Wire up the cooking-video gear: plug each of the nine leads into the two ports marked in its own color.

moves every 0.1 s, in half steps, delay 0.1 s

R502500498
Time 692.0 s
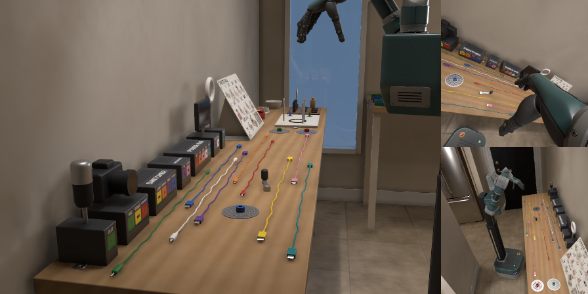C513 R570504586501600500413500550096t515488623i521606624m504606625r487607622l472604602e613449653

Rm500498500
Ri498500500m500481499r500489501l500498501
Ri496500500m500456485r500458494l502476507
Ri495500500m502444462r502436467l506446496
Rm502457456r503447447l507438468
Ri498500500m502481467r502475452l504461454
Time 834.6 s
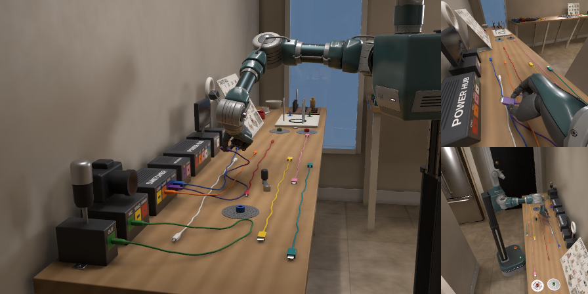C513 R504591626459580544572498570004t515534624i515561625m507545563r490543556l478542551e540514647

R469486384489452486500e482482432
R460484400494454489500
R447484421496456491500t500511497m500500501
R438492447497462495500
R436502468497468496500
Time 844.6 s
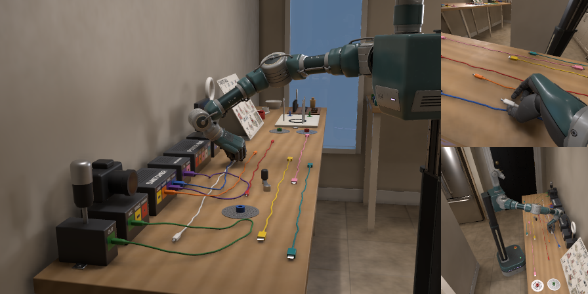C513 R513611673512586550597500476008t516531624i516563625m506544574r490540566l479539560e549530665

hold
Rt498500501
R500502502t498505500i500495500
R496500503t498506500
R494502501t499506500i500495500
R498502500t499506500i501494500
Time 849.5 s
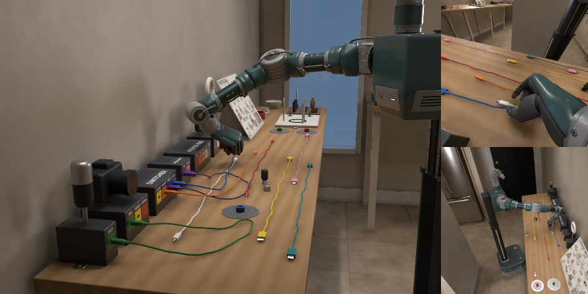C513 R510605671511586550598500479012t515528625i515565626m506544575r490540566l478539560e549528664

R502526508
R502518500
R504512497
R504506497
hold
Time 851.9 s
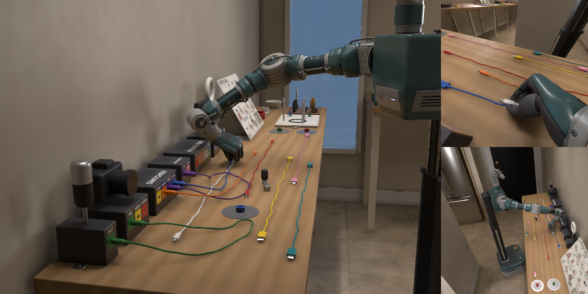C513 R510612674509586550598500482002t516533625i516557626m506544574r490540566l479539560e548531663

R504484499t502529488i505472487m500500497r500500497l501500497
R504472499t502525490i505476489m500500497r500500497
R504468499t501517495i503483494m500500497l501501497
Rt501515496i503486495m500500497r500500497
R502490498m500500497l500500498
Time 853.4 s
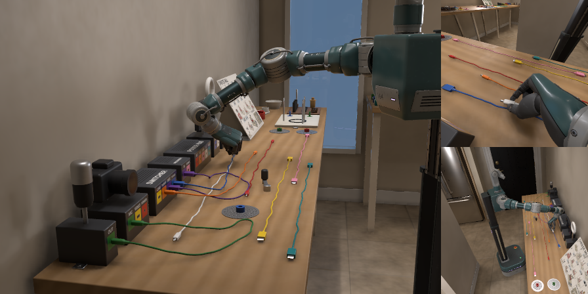C513 R510605673508586551599500486001t515535625i516556626m507545563r490542556l478541551e549526665

R505488475504456499500
R509492476504448499500
R512496479504444501500
R512496479502442502500
R512496477502442500500t502518494i502481493
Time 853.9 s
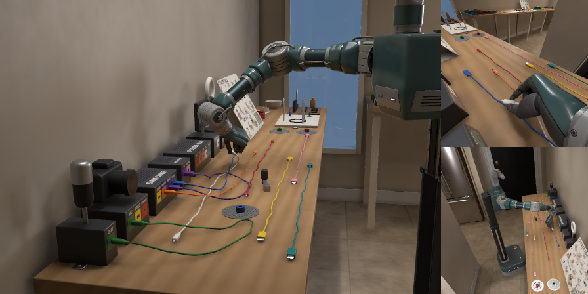C513 R510603668485584552596500528001t515535625i517557627m507545563r490543556l478542551e551521668

R511496475500442500500t502519493i502480492
R507496474500442498500t502514495i501484494
R499496476498442498500t502515495e513480514
R484496481498442498500e513488514
R469494486500444498500i502485495e518502521
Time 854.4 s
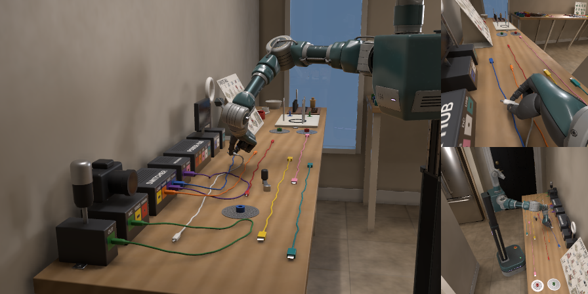C513 R510602662462585537570500571001t515534625i516556626m507545563r490543556l478542551e554517672

R456494494500448500500e518512521
R453496501500456500500i503485494e518516521
R464496503500470500500t502518494i503482493
R478498502500482500500t503521492i504480491
R491498498500492502500t503522492i504479491
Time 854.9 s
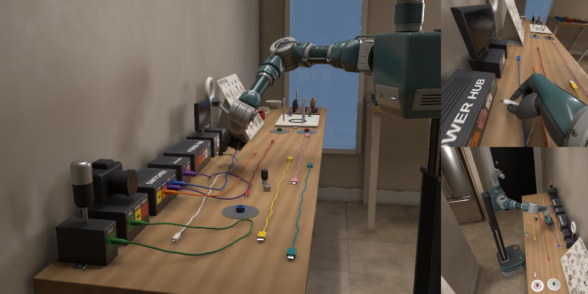C513 R500602660452585521540500592001t515535625i516556626m507545563r490543556l478542551e558518677

Rt502515495i503486495m500500499
hold
R502498500
Ri502485494
hold
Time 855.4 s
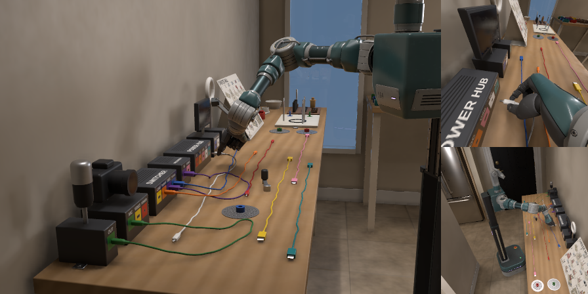C513 R499602660451585520538500593001t515535625i518556627m507545562r490543556l478542551e559518677

hold
R513500493500498500500
R526500487500496500500
R548502474500494502500
R564502465503492505500
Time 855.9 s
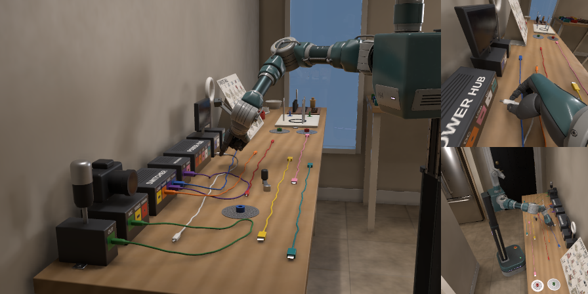C513 R502602659451585519536500593001t515535625i518556626m507545562r490543556l478542551e559518678

R582504453503490505500
R592506449503490505500
R597506446500490502500
R595508444499492496500t503517494i501482493
R586508448498492492500t503520493i502480492e485512485
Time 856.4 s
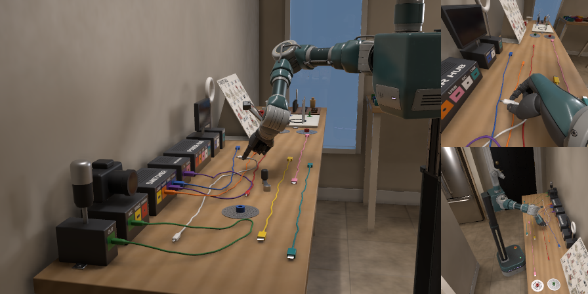C513 R523603647446583516528500596001t516535625i518556626m507545562r490543556l478542551e561521679

R573510457498492492500t503522492i503477491
R553510469499492494500t502520493i503480492
R535510481499494496500t502514495i499485494
R516510491
R507514496i502485495
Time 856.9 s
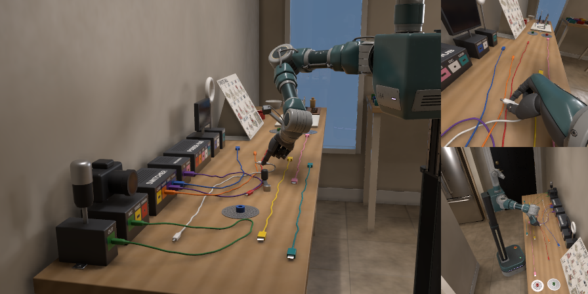C513 R537605639449585512522500597001t517535625i516556626m507545562r490543556l478542551e557524676

R502518498
R502522498
R502520498t500515496
R502516500
hold
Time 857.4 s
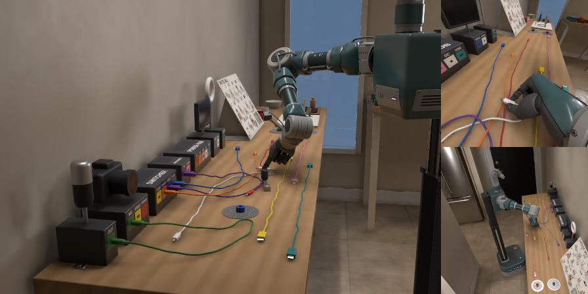C513 R537610639450586512522500597001t518535625i516556627m507545562r490543556l478542551e556527674

hold
Rt499516495i503483494
Rt499518493i503481492
Rt499521492i504478491
Rt500511497i502489496
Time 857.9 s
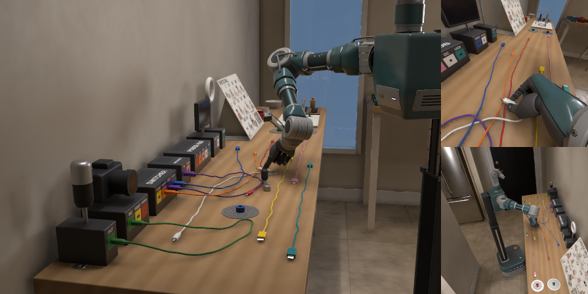C513 R537611639450586512522500597001t517535625i516556626m507545562r490543556l478542551e556527674

Rt501500500i500501500
Rt501499500
Rt501499500i500502500
Rt500498500i500502500
Rt500498500i500503500
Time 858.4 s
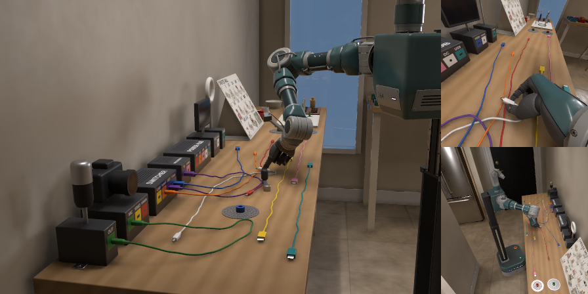C513 R537611639450586512522500597004t518533625i516558627m507545562r490543556l478542551e556527674

Rt498495499i499507499m500499504r500498504l500499503
Rt498498499i499505499
Rt498500499i500502499m500499508r500498507l501498506
Rm500500504r500500504l500499503
Rr500500504
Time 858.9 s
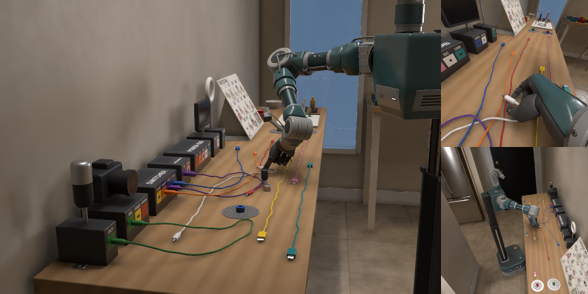C513 R537611639450586512522500597009t516530624i515564626m507544568r490541561l478540555e556527674

Rt499501500i500499500m500500502r500500502l500500502
Rm499501503r500500502
Rm500500502r500500502
Rm500500502l501500502
Rm500500502r500499501
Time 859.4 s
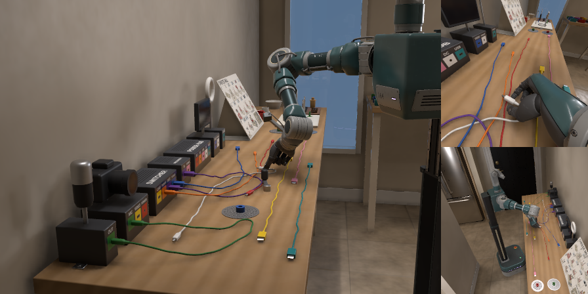C513 R537611639450586512522500597008t515531624i516563626m506544571r490541565l478540558e556527674

R504492497r500499501
R504484497m500500502
R511472496
R519466494
R529468492
